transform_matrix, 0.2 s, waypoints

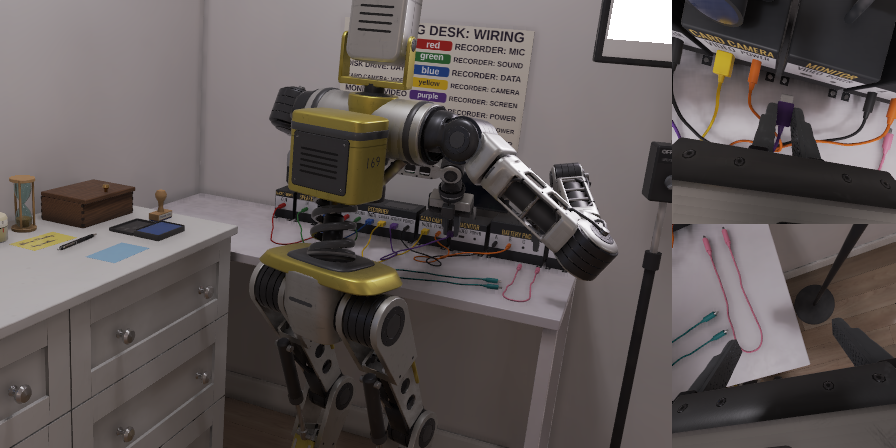R 385 -321 882, 46 8 -88, 17 -99 0, 110. L 549 53 813, 42 13 -90, 29 -96 0, 18. Base. Camera -1225 -873 1346, 77 58 -26, 61 -79 8
right matrix: 0.869 0.171 0.463 0.385 0.151 -0.985 0.082 -0.321 0.471 -0.001 -0.882 0.882; gripper: 0.110
left matrix: 0.863 0.288 0.415 0.549 0.258 -0.958 0.128 0.053 0.434 -0.003 -0.901 0.813; gripper: 0.018
base: 0.000 0.000 0.000

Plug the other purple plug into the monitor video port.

right matrix: 0.869 0.172 0.464 0.385 0.151 -0.985 0.082 -0.321 0.471 -0.002 -0.882 0.882
left matrix: 0.867 0.267 0.422 0.569 0.240 -0.964 0.116 0.037 0.437 0.001 -0.899 0.801; gripper: 0.000
